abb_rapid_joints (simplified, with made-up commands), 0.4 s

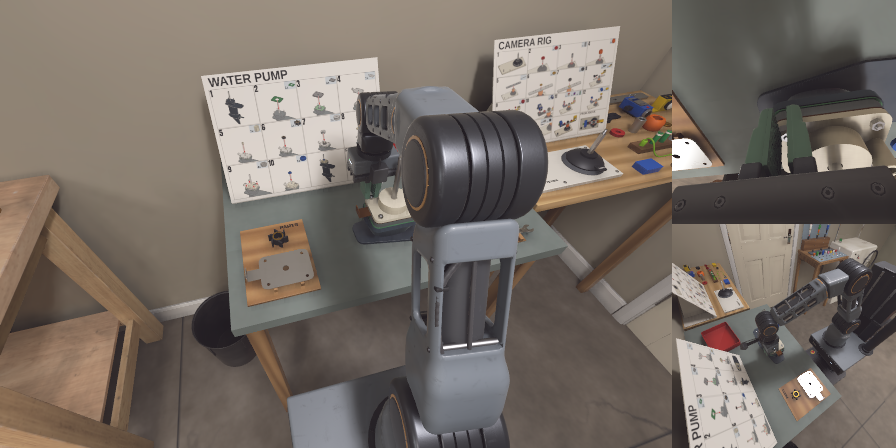R joints 7 21 96 0 63 171, 519 -59 97, 0 1 -100, 3 -100 -1, 10. Torso joints 424. Base. Head -14 49. Camera 16 147 590, 64 -16 -75, -25 -97 0
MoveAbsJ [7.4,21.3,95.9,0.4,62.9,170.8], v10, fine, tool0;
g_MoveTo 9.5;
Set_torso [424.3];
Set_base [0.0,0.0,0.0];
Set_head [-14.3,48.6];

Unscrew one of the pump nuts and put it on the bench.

MoveAbsJ [6.9,20.9,96.5,0.4,62.8,152.8], v20, fine, tool0;
g_MoveTo 0.0;
